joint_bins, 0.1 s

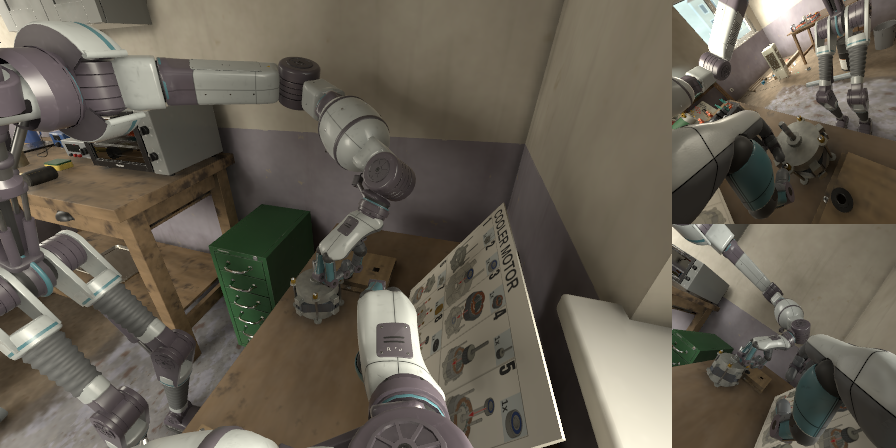R joints 76 30 -42 71 119 -80 -76, 771 -64 170, -9 56 -82, -14 81 57, 19, tips 24 31 133, 25 86 135, 8 54 93. L joints 111 43 -106 91 125 -68 -92, 655 143 77, 0 1 -100, 60 80 1, 3, tips 24 -41 134, 27 -75 135, 9 -54 92. Torso joints 459. Base. Camera 811 -359 535, -27 82 -51, 96 28 -4

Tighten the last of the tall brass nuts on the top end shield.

128 128 128 128 128 128 128 41 128 128 128 128 128 128 128 128 128 130 129 130 131 128 126 131 8 128 128 128 128 128 128 128 128 128 128 128 128 128
